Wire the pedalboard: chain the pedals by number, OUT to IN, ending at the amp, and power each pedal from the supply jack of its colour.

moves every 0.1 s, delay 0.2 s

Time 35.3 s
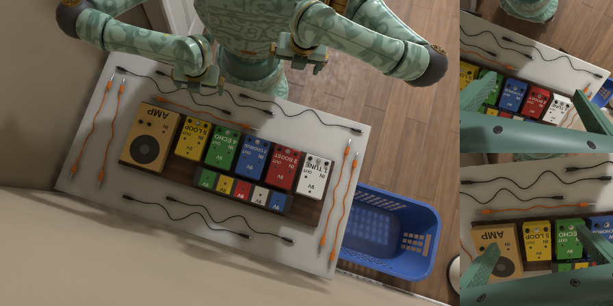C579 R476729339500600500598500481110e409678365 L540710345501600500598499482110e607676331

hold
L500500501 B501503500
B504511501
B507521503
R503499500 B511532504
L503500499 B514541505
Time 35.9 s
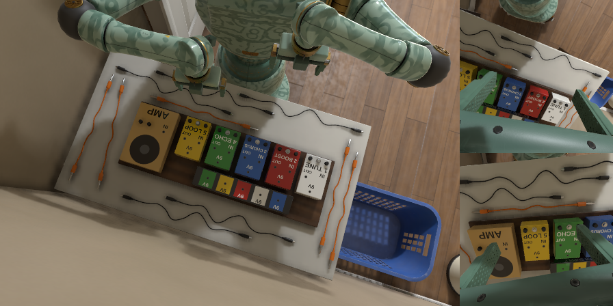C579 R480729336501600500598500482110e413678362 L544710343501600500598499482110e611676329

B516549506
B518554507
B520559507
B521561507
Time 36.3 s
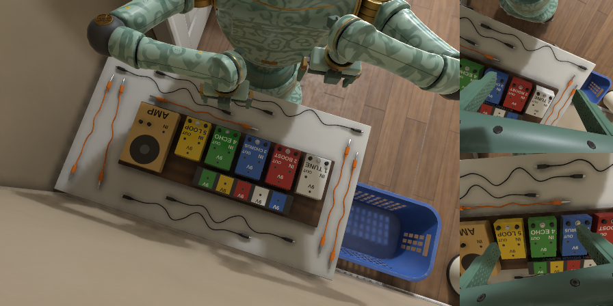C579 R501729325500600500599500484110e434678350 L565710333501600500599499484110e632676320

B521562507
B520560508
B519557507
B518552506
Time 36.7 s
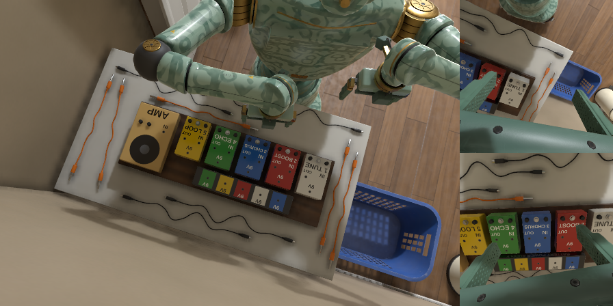C579 R529729311500600501599500486110e460678334 L593710320501600501599500486110e660676309

B515545505
B512536505
B509526504
B506516502
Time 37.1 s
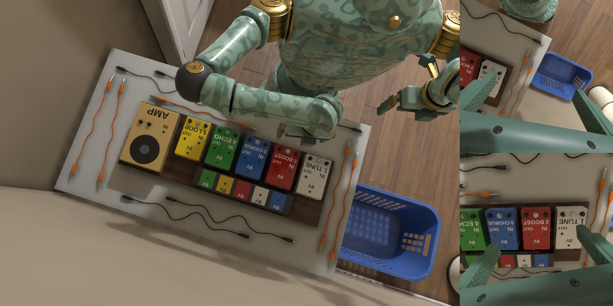C579 R550729301500600501599500487110e481678323 L614710311500600501599500488110e681676301

hold
hold
hold
hold
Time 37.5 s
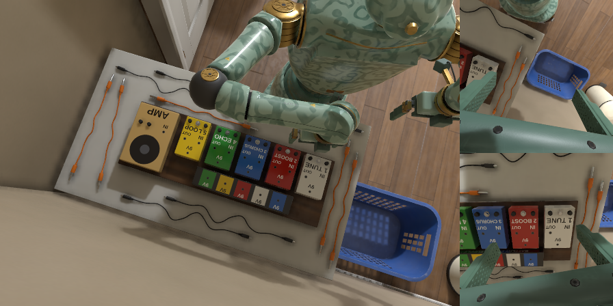C579 R554729299500600501599500488110e485678321 L617710309501600501599500488110e685676300

hold
hold
hold
L498499502501499501500
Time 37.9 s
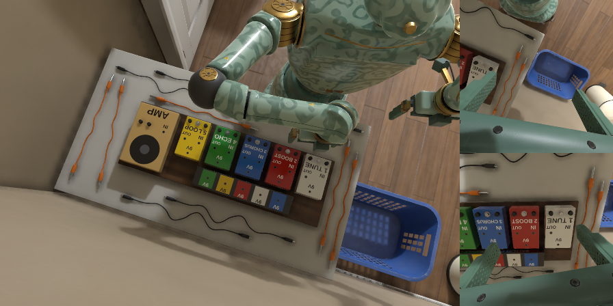C579 R553729299500600501599500488110e485678321 L617710309501600501599499488110e685676300

L497500504502499502500e501499501
L496500505503498502500e501497502
L495500506505497502500e502496503
L493499508506496504500e502497503
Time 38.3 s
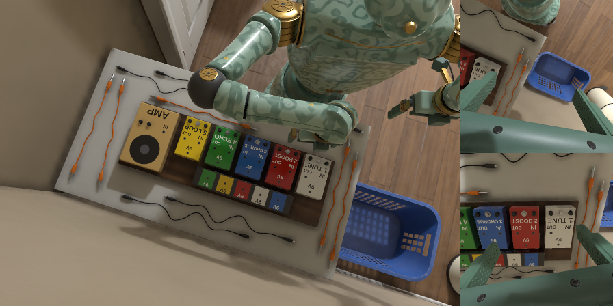C579 R553729299500600500599500488110e485678321 L616710311499600503599502490110e685675300

L491499510507495505500e502497503
L490498512509494505500e503497503
L487496513511492506500e504496504
L484494515512490507500e503494505
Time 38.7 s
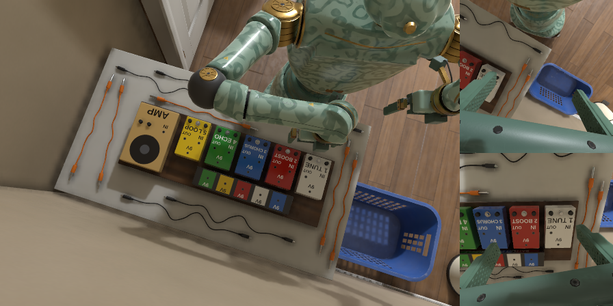C579 R553729299500600500599500488110e485678321 L612710315492599514600508498110e686674301

L482492517514488508500e505494506
L480489517517486509500e506497505
L477485517519483510500e506496506
L474481515521480510500e506495507
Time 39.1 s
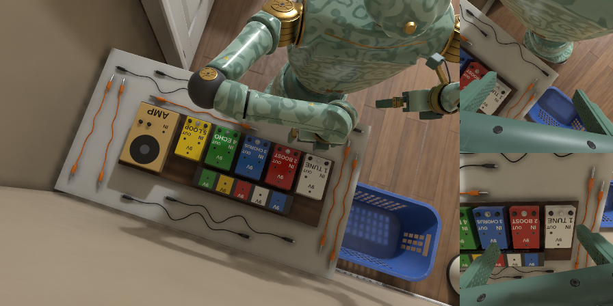C579 R553729299500600500599500488110e485678321 L605706322477592532597518519110e687671303

L472475513524478510500e506494508
L470469509527475510500e507495508
L468464502529473510500e507495508
L467460494531470511500e507496508
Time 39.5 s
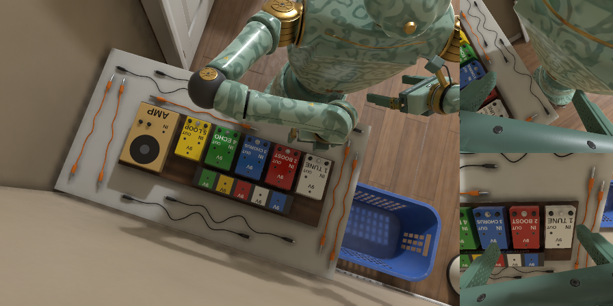C579 R553729299500600501599500488110e485678321 L593696327452572550581516556110e690668307

L468456484534468511500e507495509
L470455474537467510500e506494509
L471458464539466510500e504494508
L474467457538465509500e502495506
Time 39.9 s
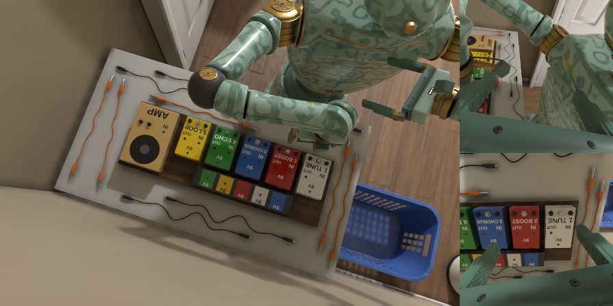C579 R553729299500600500599500488110e485678321 L578678321420538547546487588110e692665310

L478479452536466507500e499494504
L482491448535466505500e496492503
L488503444534464503500e495492503
L497514441533463502500
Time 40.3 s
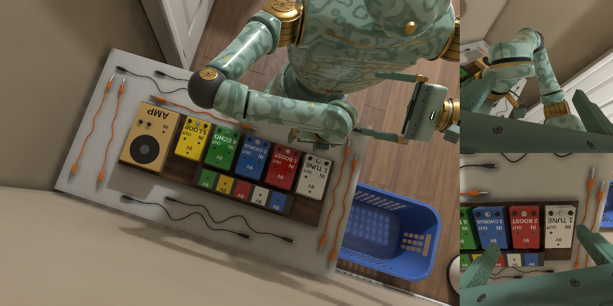C579 R553729299500600500599500488110e485678321 L568668300402512513503440580110e691662312

L507523439535462501500
L516529442540460502500e493492502
L520531450545460505500e492494499
L520532462550462510500
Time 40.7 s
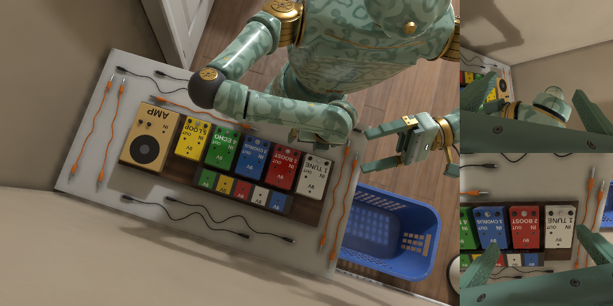C579 R553729299500600500599500488110e485678321 L569676274408517464472408527110e689659314

L517530473551463514500
L515531484550464516500e486497494
L514531493547464516500e488500492
L514532501544465514500e488500493
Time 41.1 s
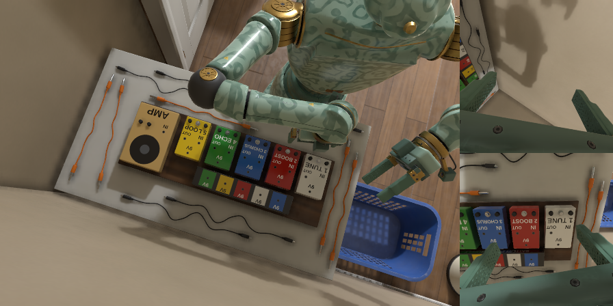C579 R553729299500600500599500488110e485678321 L577690261431542441497417445110e684657312

L514531508541465511500e488499494
L514530514538466509500e488498495
L514528520535467507500e489499495
L513525524533468505500e489500495
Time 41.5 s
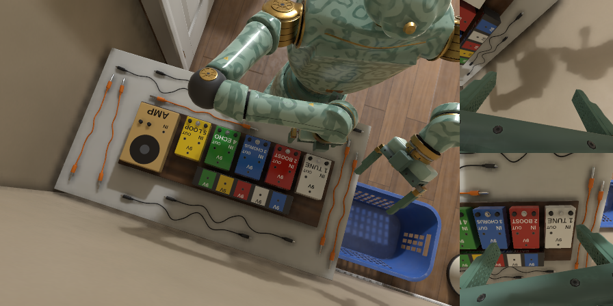C579 R553729299500600500599500488110e485678321 L583704263453569445547467418110e679657309

L512522526531469502500e489500495
L511519528528471500500e489500495
L510515529525473498500e491499496
L510512530522475497500e491500496
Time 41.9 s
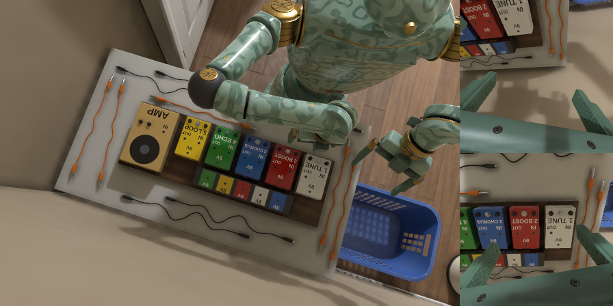C579 R553729299500600501599500488110e485678321 L589714274472589465582503443110e675657307

L509508529520478496500e492501496
L508505526518480495500e493501496
L507503524516482495500e493501497
L506502523513485495500e494501497
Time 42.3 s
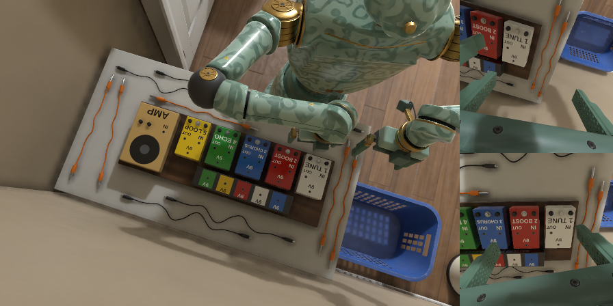C579 R553729299500600501599500488110e485678321 L594718286487598487597510477110e671657306

L505501520511487495500e495501497
L505500517509490495500e495500498
L504499513507492496500e495500499
L502498510506494497500e497501499
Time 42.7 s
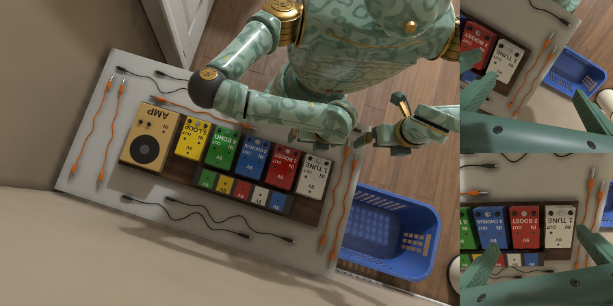C579 R553729299500600500599500488110e485678321 L596719295496600502600504498110e669657305

L502499508504496497500e496500499
L502499505502497498500e498500499
hold
L500500501
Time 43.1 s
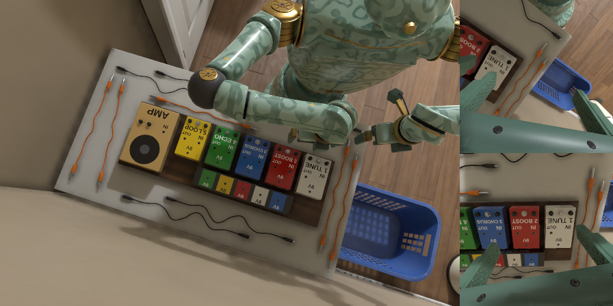C579 R553729299500600500599500488110e485678321 L597718298500600508600500506110e668657304

hold
hold
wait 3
R501500500500501499500
R503502500501501497500
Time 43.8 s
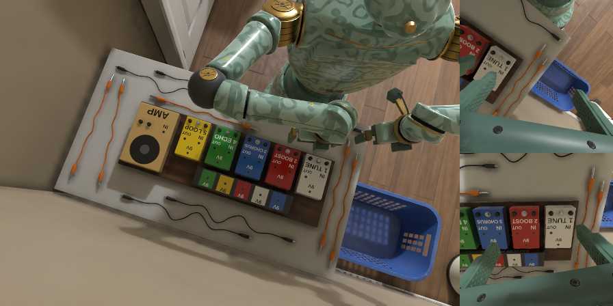C579 R553729299500600500599500488110e485678321 L597718298500600508600500506110e668657304

R506503499502502495500e500504499
R509504497503504493500e499505499
R512505497504506491500e498506499
R515506496505507489500e497509500
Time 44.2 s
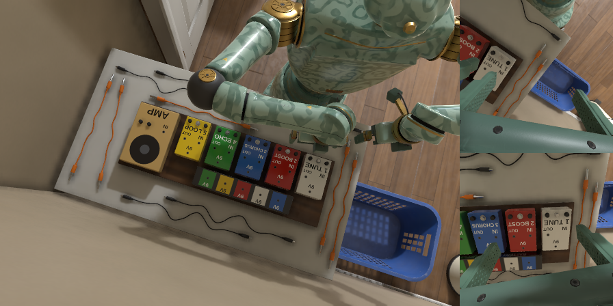C579 R556730298507600503598493484110e484680321 L597718298500600508600500506110e668658304

R518506495506509487500e497510498
R522506493507511484500e497512498
R527502491507512482500e497512498
R531497490508514480500e497512498
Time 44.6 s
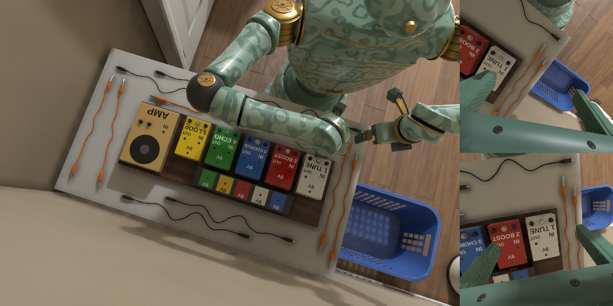C579 R564733295527596509592477469110e483684320 L597718298500600508600500506110e668658304

R535492488509516478500e500510497
R539486485510517477500e501510496
R543478481511518475500e506509493
R544471478512520473500e507507493
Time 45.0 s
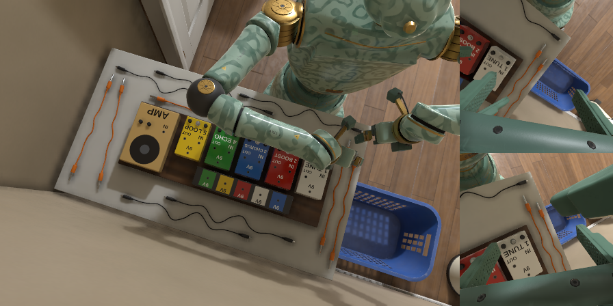C579 R579730289558581510571456445110e483688318 L597718298500600508600500506110e668657304

R543464473513522472500e509507492
R540459467515523471500e509508492
R535456461517525470500e511508491
R527454453519527469500e511509491
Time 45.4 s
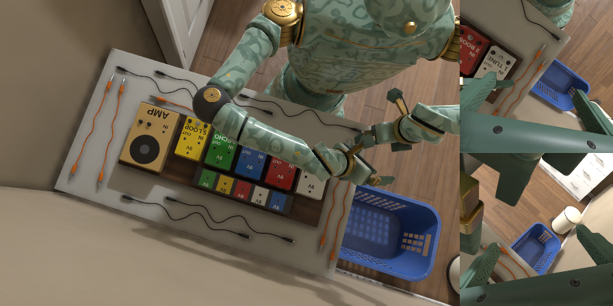C579 R597716276587549499528448419110e487691314 L597718298500600508600500506110e668657304

R518456447521528468500e512508491
R508460441523529468500e512508492
R498466437524530469500
R487475435524531469500
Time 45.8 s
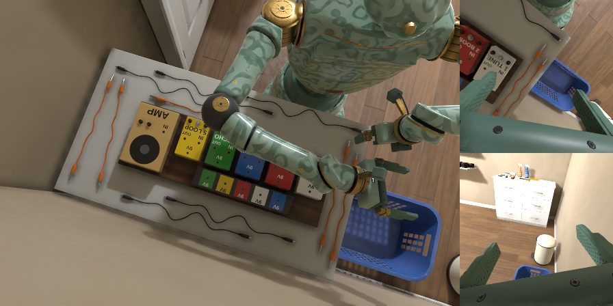C579 R605698253594510469472476407110e493694310 L597718298500600508600500506110e668657304

R477484434524532470500
R469492436524533471500
R464497441522533472500
R460501447521533474500
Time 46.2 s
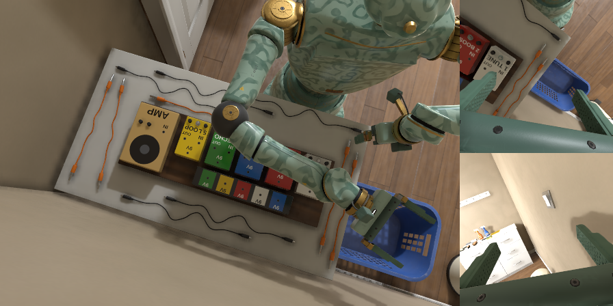C579 R595691224569490428433529432110e499697307 L597718298500600508600500506110e668657304

R459502452520534476500e525507490
R463501460520533480500e530505490
R470502470521530484500e536502490
R478505480523527488500e541499492
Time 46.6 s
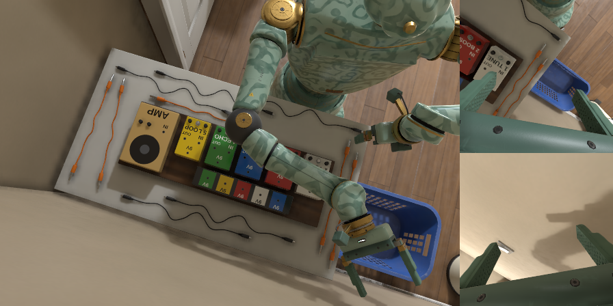C579 R577692204523499403429568482110e509700303 L597718298500600508600500506110e668658304

R487514489526521494500e543498494
R495526498528514501500e541498496
R500537505529508507500e539500498
R501544510529503511500e535501500
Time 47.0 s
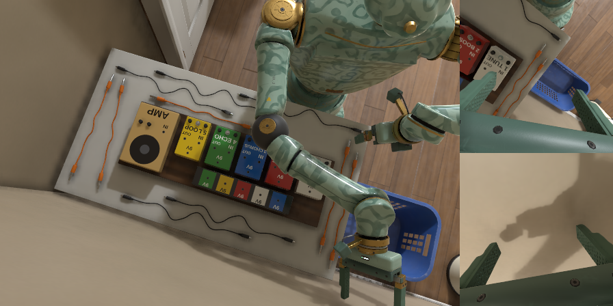C579 R570698198493534406438572531110e526699300 L597718298500600508600500506110e668657304

R500547515528499514500e530502501
R498546518526496515500e525503501
R497543519524495514500e523504502
R497538519522494513500
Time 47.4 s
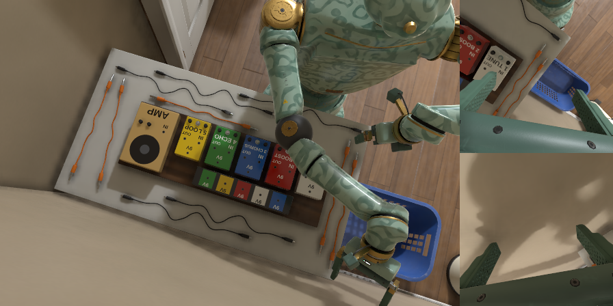C579 R570719204482568429427540556110e539701300 L597718298500600508600500506110e668657304

R497532519520493511500
R497526517516494509500
R497520514512495507500
R498514511509496505500
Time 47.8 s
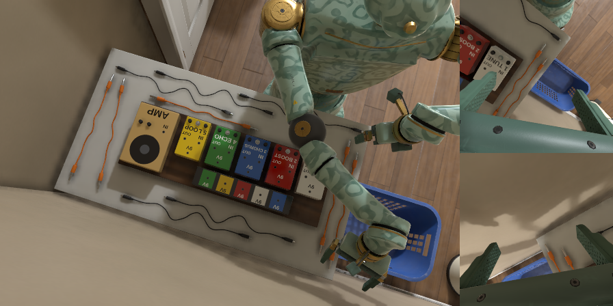C579 R568733212476583450418510556110e546702301 L597718298500600508600500506110e668657304

R499508507506497503500
R500503504
R500500502501500500500
hold
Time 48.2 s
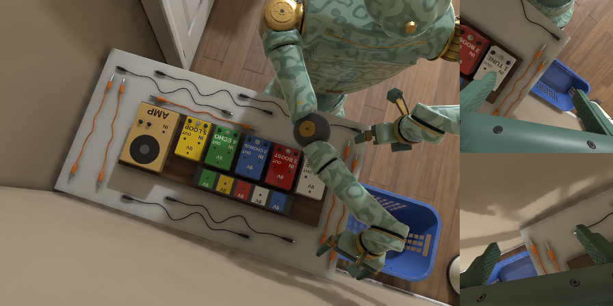C579 R568738215474586457415500553110e548703301 L597718298500600508600500506110e668657304

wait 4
R500498501
hold
hold
hold
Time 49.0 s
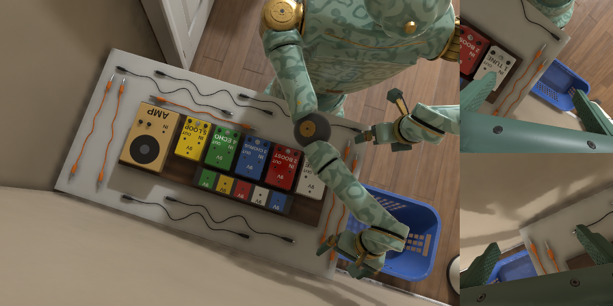C579 R568738215474587458415500553110e548703301 L597718298500600508600500506110e668657304

R500503500e499507498 L500503500e500502500
R499512500e498521495 L500510499501500500500e499507499
R499521499e497534493 L500518499e499513496
R499523499e497538493 L500523499e500516495
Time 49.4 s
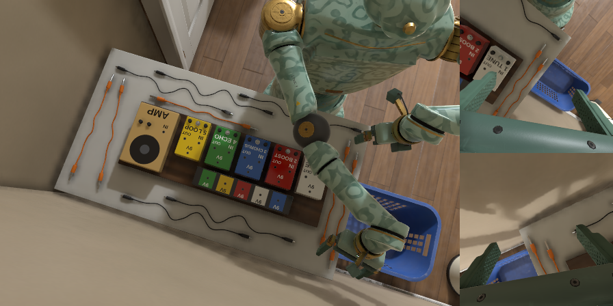C579 R568740215474587458415500553110e548707300 L597721298500600509600500506110e668659304

R500520500e498537493 L500521501e500516496
R499514501e500535493 L500516502e500514497
R499507502e502530494 L500509503e501511500
R500500502e504516498
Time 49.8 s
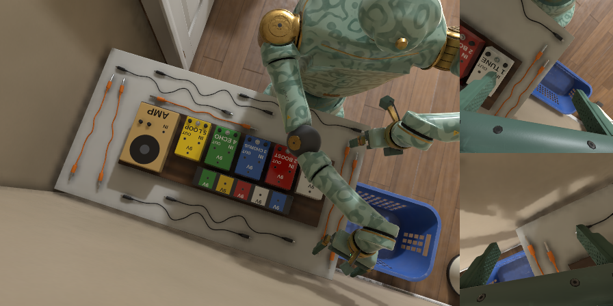C579 R568750215474587458415500553110e547724297 L597730298500600509600500506110e668666302

L500498502499500500500
hold
L500501501
hold
